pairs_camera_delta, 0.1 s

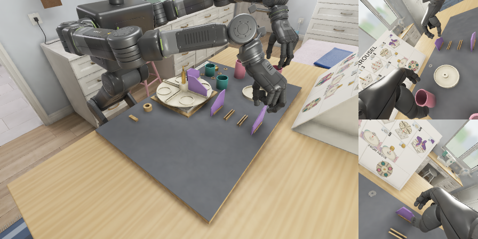R 252 -44 569, 5 75 66, 76 40 -51, 26, tips 15 26 125, 24 67 125, 6 67 126, -10 40 66, -22 40 60. L 373 -231 747, 5 76 65, -25 -62 74, 67, tips 15 -6 124, 23 -88 125, 6 -88 125, -10 -40 66, -21 -39 60. Base. Camera 1341, -5 -75 -66

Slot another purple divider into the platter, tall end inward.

R: position x=+0 y=+0 z=+0 rotation rx=-0.1 ry=+0.0 rz=+0.0 grip=-1 thumb thumb_x=+0 thumb_y=+1 thumb_z=-1 index index_x=+0 index_y=+0 index_z=+0 middle middle_x=+0 middle_y=+0 middle_z=+0 ring ring_x=+0 ring_y=+0 ring_z=+0 little little_x=+0 little_y=+0 little_z=+0 | L: position x=+17 y=+7 z=+7 rotation rx=+0.0 ry=-3.1 rz=-3.2 thumb thumb_x=+0 thumb_y=+0 thumb_z=+0 index index_x=+0 index_y=+0 index_z=+0 middle middle_x=+0 middle_y=+0 middle_z=+0 ring ring_x=+0 ring_y=+0 ring_z=+0 little little_x=+0 little_y=+0 little_z=-1 | base forward=+0 left=+0 turn_left=+0.0
